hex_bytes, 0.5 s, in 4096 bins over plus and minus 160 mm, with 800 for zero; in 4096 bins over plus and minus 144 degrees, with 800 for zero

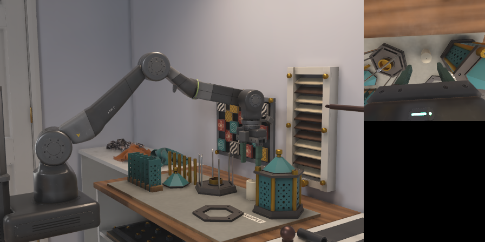R 247 350 1608, -1 100 0, 58 0 -81, 66. Base. Camera 1325, 0 12 99, 100 1 0

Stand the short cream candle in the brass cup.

8058469C8801802800673800800800
